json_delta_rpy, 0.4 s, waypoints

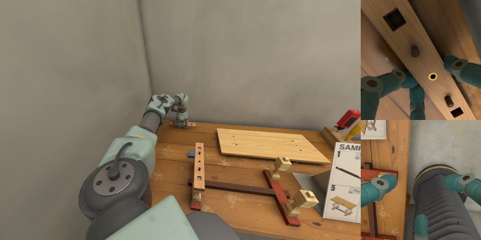R 516 -170 290, 6 0 -100, -91 -42 -6, 62, tips 0 -39 147, 33 19 146, -33 20 147. L 504 691 17, 10 12 -99, 66 74 16, 24, tips 0 36 146, 3 -10 142, -8 -10 141. Base. Head 56 34. Camera 75 76 585, 46 68 -57, 83 -56 0

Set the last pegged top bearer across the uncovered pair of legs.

{"right": {"position": {"x": -0.1, "y": -0.1, "z": 0.1}, "rotation": {"roll": 0.1, "pitch": 0.0, "yaw": 0.0}, "grip": 0.43, "thumb": {"thumb_x": 0.0, "thumb_y": 0.2, "thumb_z": 0.0}, "index": {"index_x": 0.2, "index_y": 0.0, "index_z": 0.0}, "middle": {"middle_x": 0.7, "middle_y": 0.1, "middle_z": -0.8}}, "left": {"position": {"x": -0.2, "y": 0.5, "z": 44.1}, "rotation": {"roll": 0.0, "pitch": -0.1, "yaw": 0.0}, "grip": 0.06, "thumb": {"thumb_x": 0.0, "thumb_y": -28.7, "thumb_z": -11.4}, "index": {"index_x": -19.2, "index_y": 19.3, "index_z": -18.4}, "middle": {"middle_x": 16.3, "middle_y": 15.1, "middle_z": -13.3}}, "head": {"pan": -0.1, "tilt": 0.0}}
